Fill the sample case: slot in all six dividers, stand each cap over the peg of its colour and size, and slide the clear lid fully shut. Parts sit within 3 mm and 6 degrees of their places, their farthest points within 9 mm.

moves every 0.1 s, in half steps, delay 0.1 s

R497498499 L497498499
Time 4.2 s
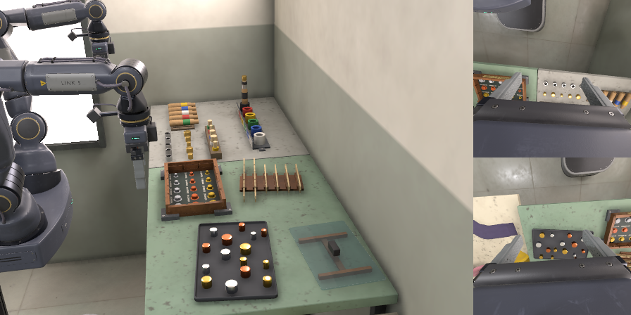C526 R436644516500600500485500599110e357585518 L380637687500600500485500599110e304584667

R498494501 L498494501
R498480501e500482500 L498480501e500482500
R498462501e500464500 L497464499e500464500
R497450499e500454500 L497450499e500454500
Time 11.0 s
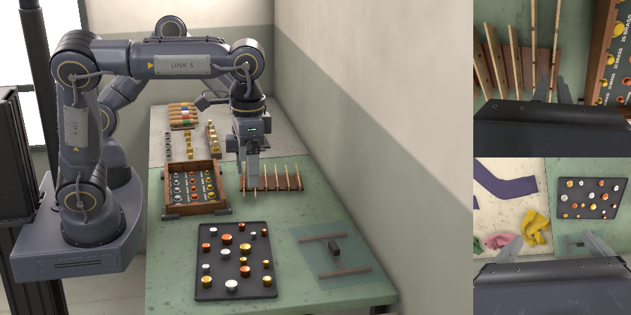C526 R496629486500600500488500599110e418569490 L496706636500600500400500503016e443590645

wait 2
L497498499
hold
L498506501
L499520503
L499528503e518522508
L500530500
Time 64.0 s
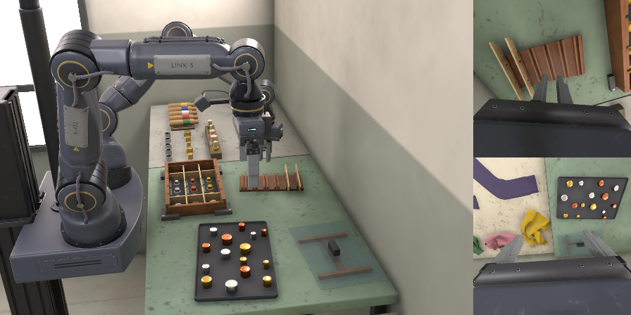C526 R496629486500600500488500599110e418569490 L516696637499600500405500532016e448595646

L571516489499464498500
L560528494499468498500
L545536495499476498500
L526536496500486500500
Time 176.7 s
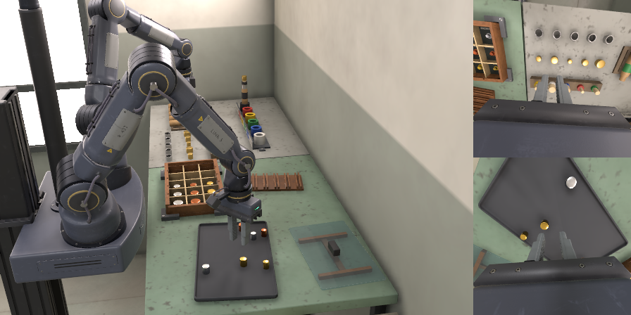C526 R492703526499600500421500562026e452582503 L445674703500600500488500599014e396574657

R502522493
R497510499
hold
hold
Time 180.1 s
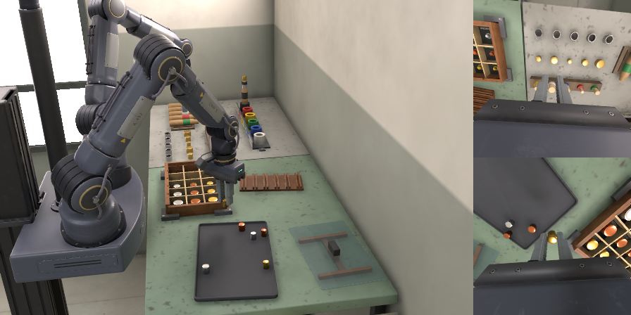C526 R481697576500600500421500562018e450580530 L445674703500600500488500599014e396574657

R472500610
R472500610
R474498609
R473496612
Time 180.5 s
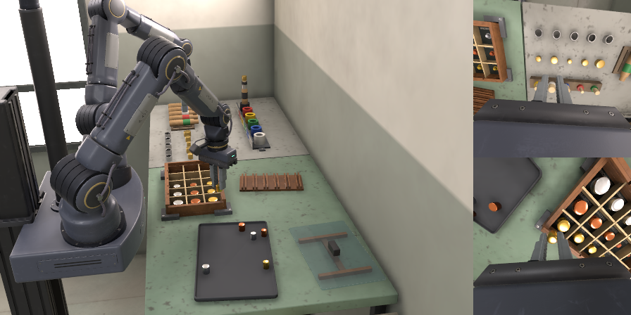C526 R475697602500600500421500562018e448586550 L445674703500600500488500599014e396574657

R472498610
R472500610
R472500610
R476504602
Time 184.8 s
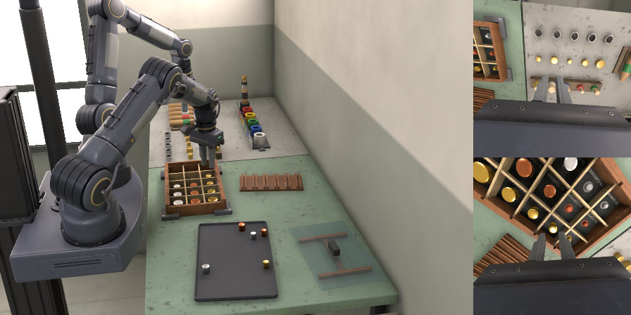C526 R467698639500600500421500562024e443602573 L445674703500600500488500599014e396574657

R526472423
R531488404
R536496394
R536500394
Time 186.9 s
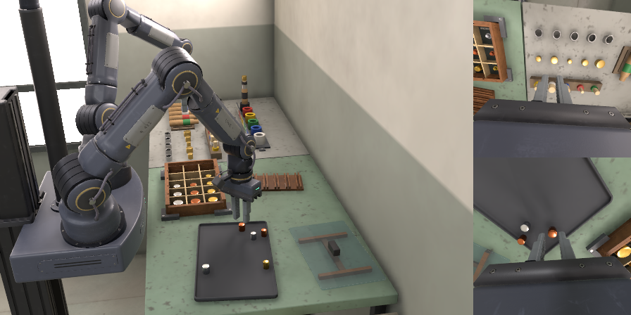C526 R493707565500600500421500562024e459588529 L445674703500600500488500599014e396574657

R500522500
R499528498
R497524499
R497514497
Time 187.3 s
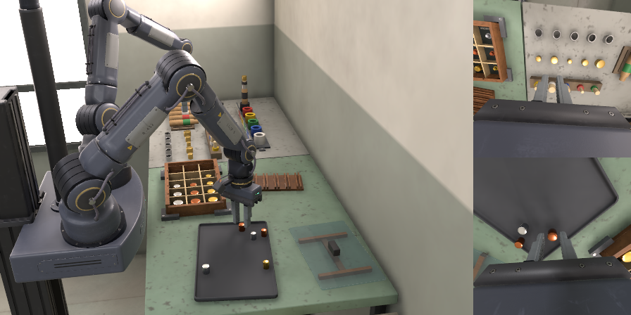C526 R493712565500600500421500562030e461591531 L445674703500600500488500599014e396574657

hold
R499500498
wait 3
R497498499500500500470
hold
hold
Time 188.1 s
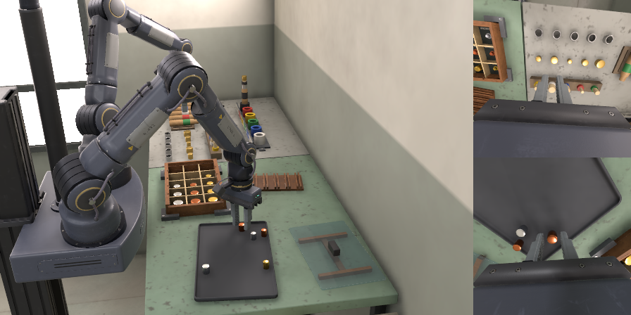C526 R493713566500600500421500562030e461591531 L445674703500600500488500599014e396574657

hold
hold
hold
R499490498
R499474498
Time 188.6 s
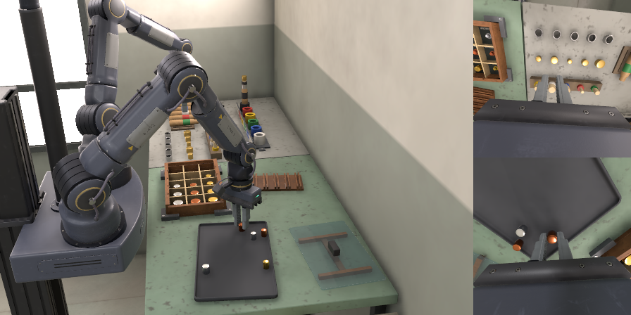C526 R493713566500600500421500562018e461591531 L445674703500600500488500599014e396574657

R496456501
R492440507
R481438529
R465450559
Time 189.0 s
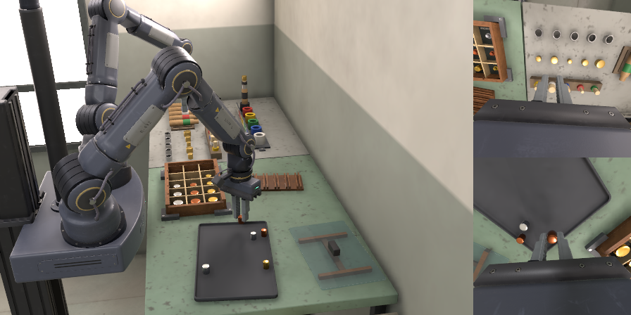C526 R492705566500600500421500562018e457586529 L445674703500600500488500599014e396574657

R452466585
R446482597
R443492600
R443494602502500499500
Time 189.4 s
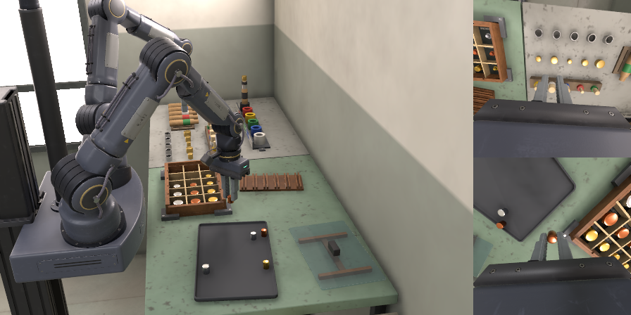C526 R482697585500600499421500562018e451584540 L445674703500600500488500599014e396574657

R443496600
R441498601
R443498600
R443498602
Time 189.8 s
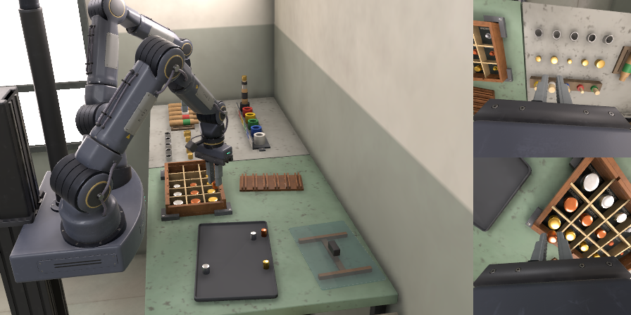C526 R472696604500600500421500562018e447586551 L445674703500600500488500599014e396574657

R444500599
R443500600
R446504592
R453508578
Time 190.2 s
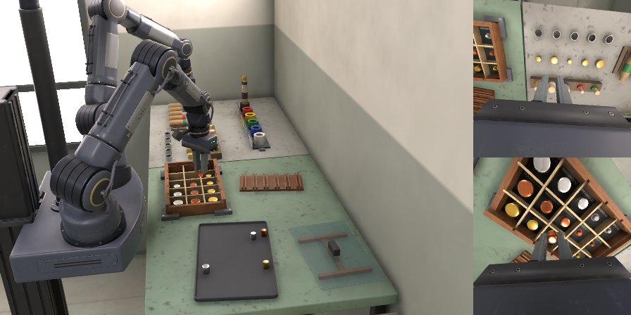C526 R459697628500600500421500562018e439593569 L445674703500600500488500599014e396574657

R468516555
R479520534
R491516514
hold
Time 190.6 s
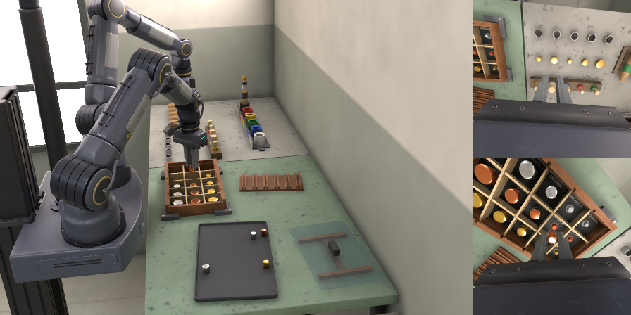C526 R454700638500600500421500562018e437598575 L445674703500600500488500599014e396574657

hold
hold
R499514496
R497530499
R497540499
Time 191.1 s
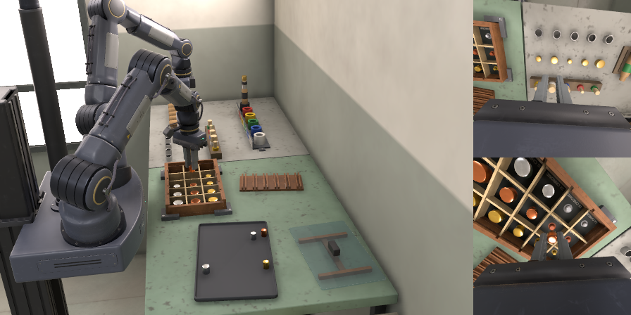C526 R453703639500600500421500562018e437600576 L445674703500600500488500599014e396574657

R499538498
R499532496
R499522496
R499510498
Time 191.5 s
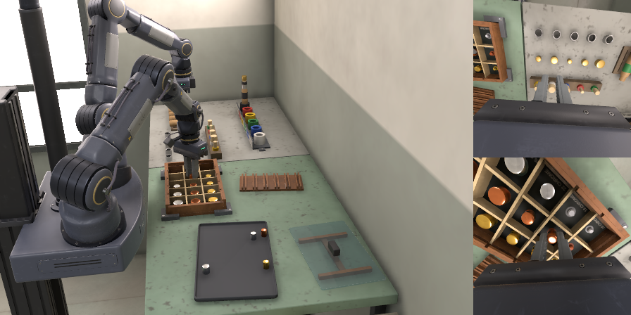C526 R453710639500600500421500562018e438604579 L445674703500600500488500599014e396574657

R499502498
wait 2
R499500498500500500510
R499500498500500500506
hold
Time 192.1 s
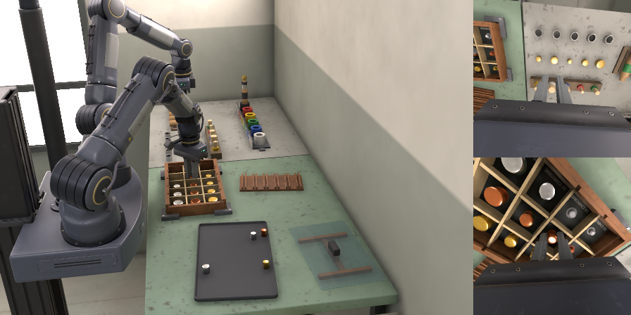C526 R453711639500600500421500562018e438604579 L445674703500600500488500599014e396574657

hold
hold
hold
R497488497
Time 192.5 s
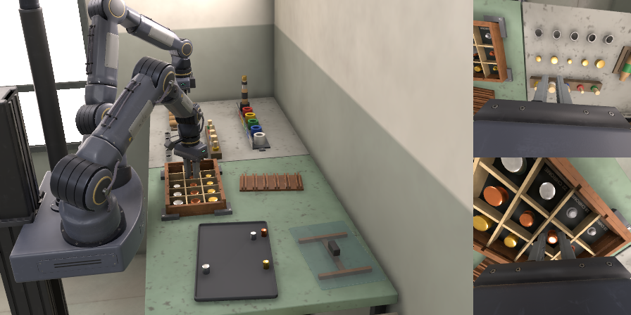C526 R453711639500600500421500562024e438605579 L445674703500600500488500599014e396574657

R497472497
R497452499
R499436498
R500432485
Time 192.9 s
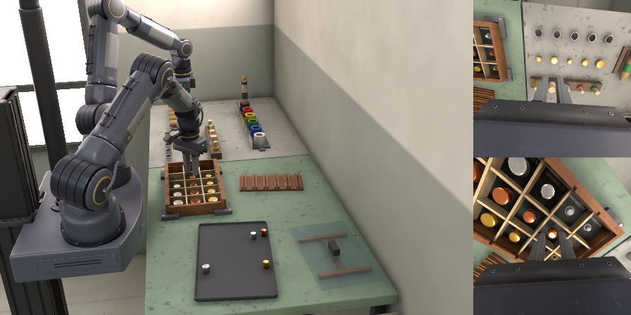C526 R453705639500600500421500562024e437602577 L445674703500600500488500599014e396574657

R502442463
R506460433
R512478405
R514492389
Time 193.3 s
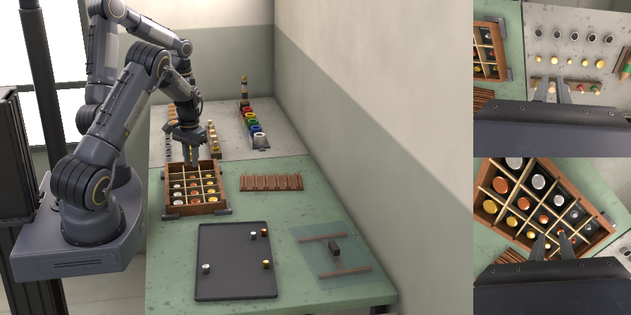C526 R455694627500600500421500562024e437589565 L445674703500600500488500599014e396574657

R514498383
R513500385
R513500385
R514500383
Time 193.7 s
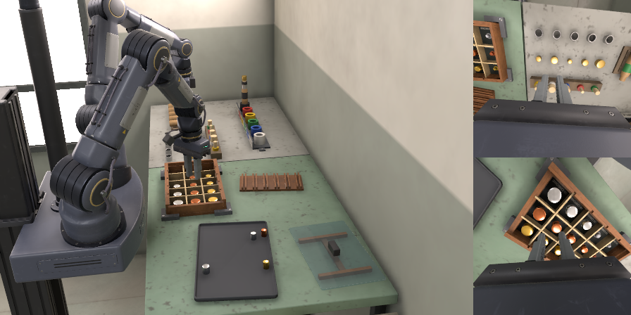C526 R458694603500600501421500562024e439580550 L445674703500600500488500599014e396574657

R514502383
R513502381
R512502383
R514500383
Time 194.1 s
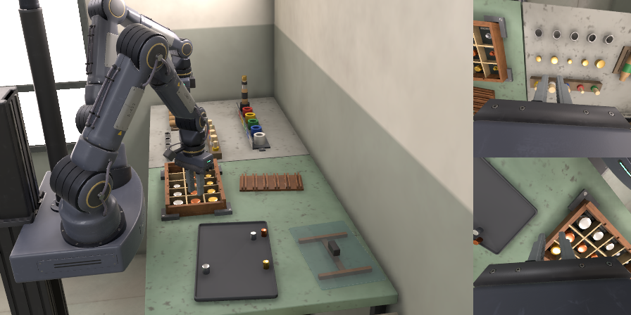C526 R461695581500600501421500562024e440576538 L445674703500600500488500599014e396574657

R515500385
R514502383
R512502383
R514502383
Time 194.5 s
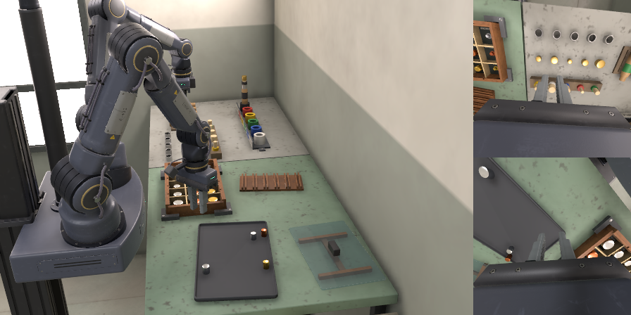C526 R464695554500600501421500562024e438572518 L445674703500600500488500599014e396574657

R514502383
R513508381
R512516383
R512528399
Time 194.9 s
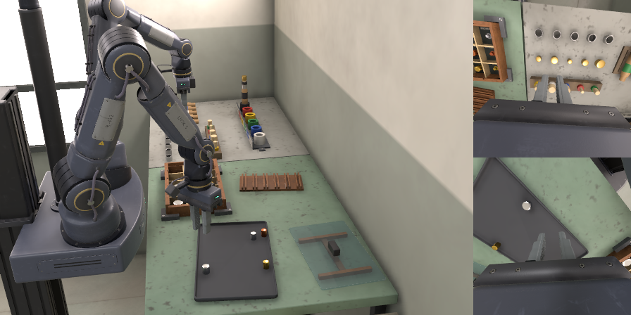C526 R467696533500600501421500562024e436571507 L445674703500600500488500599014e396574657

R510540421
R506544448
R502538471
R501524491
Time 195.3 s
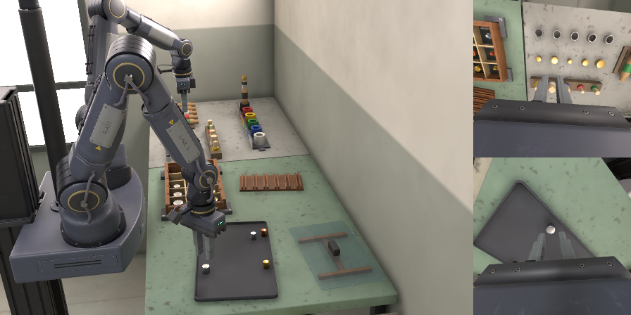C526 R469705519500600500421499562024e440575500 L445674703500600500488500599014e396574657

hold
hold
hold
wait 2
R498500501
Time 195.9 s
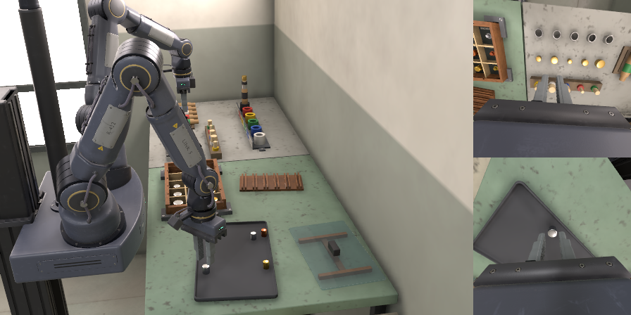C526 R469707518500600500421500562024e443576501 L445674703500600500488500599014e396574657

hold
hold
hold
R497512499500500500506
R497524499
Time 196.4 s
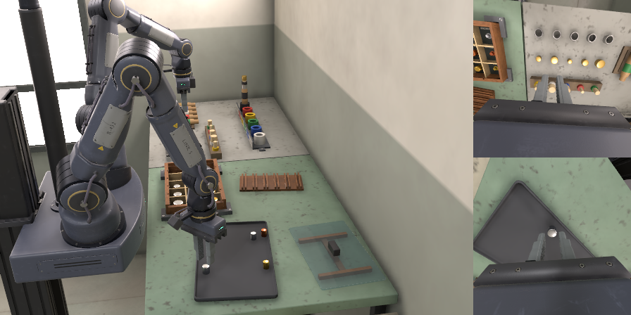C526 R469707518500600500421500562024e443576502 L445674703500600500488500599014e396574657

R497530499
R497524499
R497514499
hold
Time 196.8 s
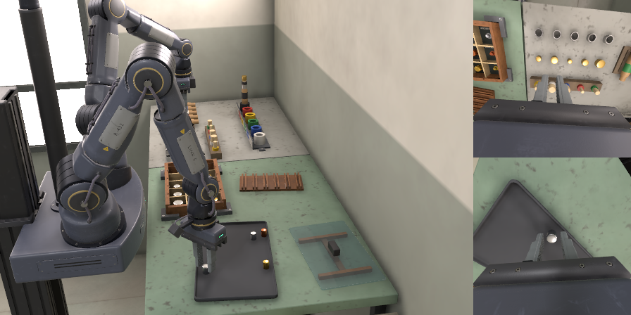C526 R469713518500600500421500562030e449580505 L445674703500600500488500599014e396574657

hold
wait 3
R499500498499500498470
hold
hold
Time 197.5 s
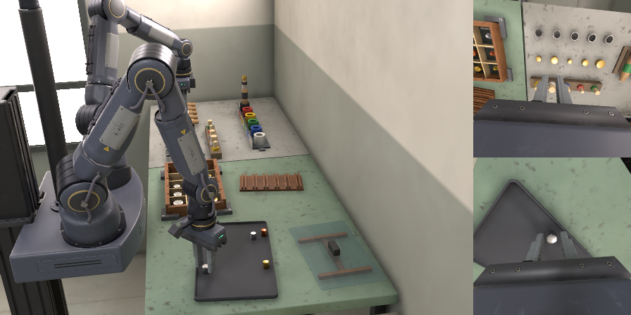C526 R469713518500600500421501562030e449579505 L445674703500600500488500599014e396574657

hold
hold
hold
R497492499
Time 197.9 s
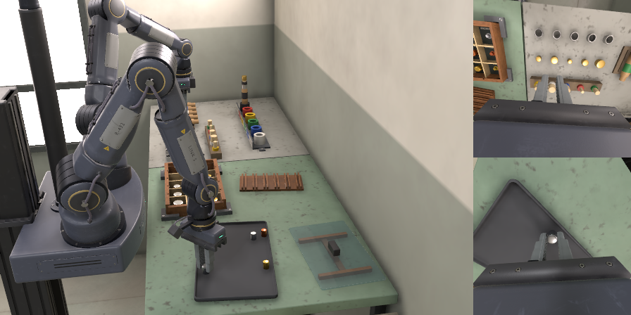C526 R469713518500600500421501562018e449579505 L445674703500600500488500599014e396574657

R497476499
R498458501
R496444506
R491442527
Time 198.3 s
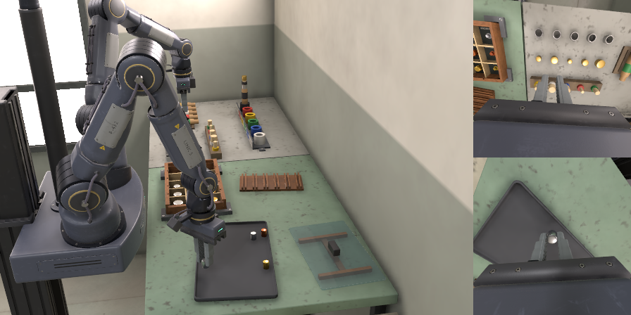C526 R469705519501600500421501562018e441575502 L445674703500600500488500599014e396574657

R484450558
R479466583
R474480598
R473490601
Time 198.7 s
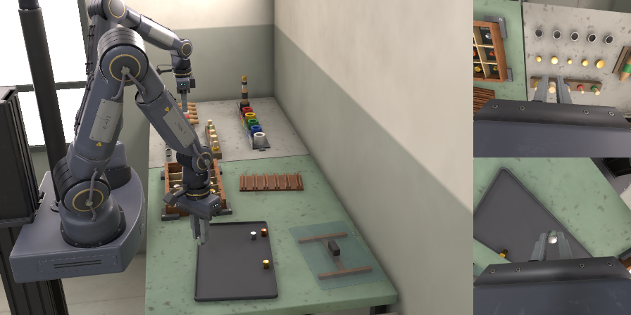C526 R465697534501600499421501562018e436571507 L445674703500600500488500599014e396574657

R471494606
R471498608
R471498608
R472498603
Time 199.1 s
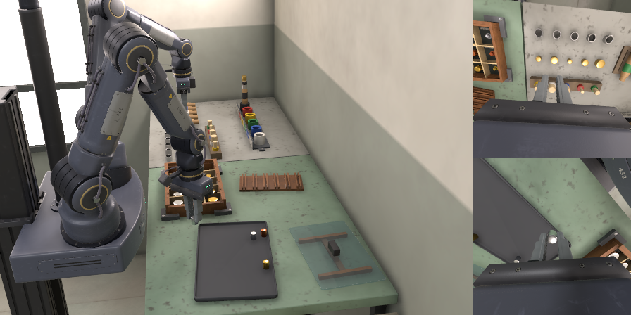C526 R459697557501600499421501562018e437572522 L445674703500600500488500599014e396574657

R472498603
R473500605503500501500
R471500608
R473498605
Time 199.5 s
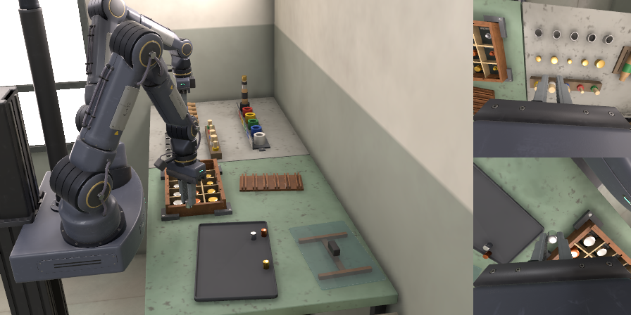C526 R454697579500600500421500562018e437574537 L445674703500600500488500599014e396574657

R473498605
R472498603
R471498606
R471498606
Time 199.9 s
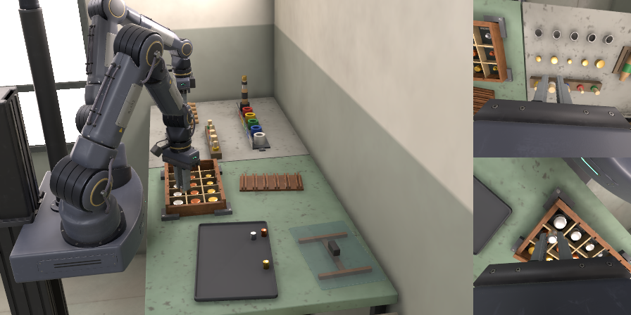C526 R448697602500600500421500562018e435579552 L445674703500600500488500599014e396574657

R474498603
R474498603
R474500603
R474506592
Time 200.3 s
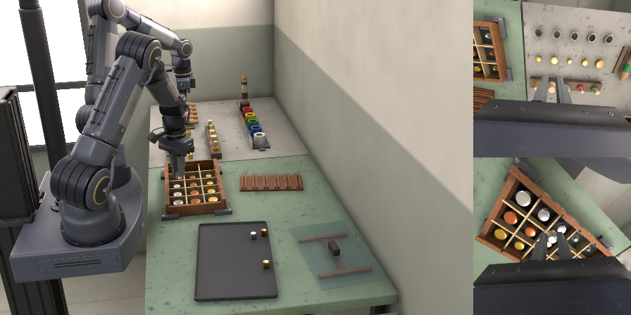C526 R444697621500600499421500562018e433585562 L445674703500600500488500599014e396574657

R478512580
R485516555
R491518532
R494516513
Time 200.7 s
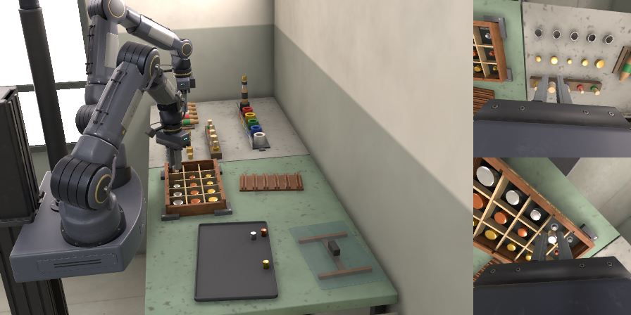C526 R440700637500600500421500562018e430594575 L445674703500600500488500599014e396574657

hold
R499500498
hold
hold
R499514496
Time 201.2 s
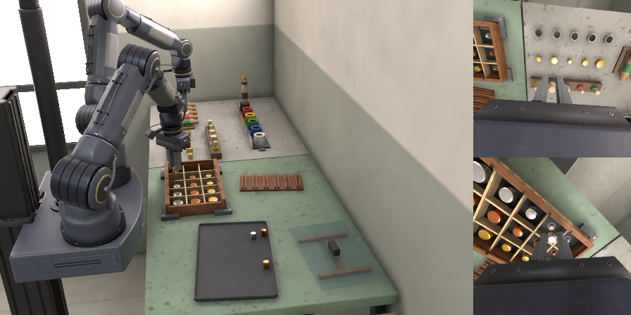C526 R440701638500600500421500562018e430595576 L445674703500600500488500599014e396574657

R499528496
R500538496
R499538498
R499532498
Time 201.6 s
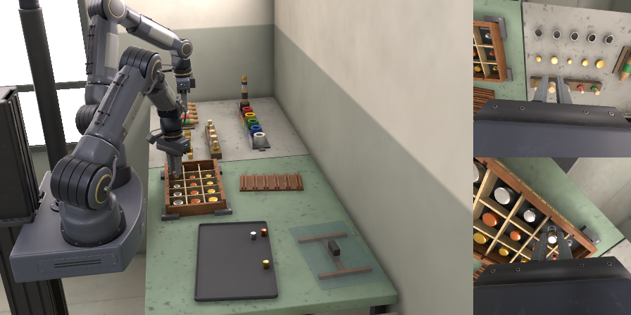C526 R440707637500600500421500562018e431599578 L445674703500600500488500599014e396574657

R499522498
R499510498
hold
hold
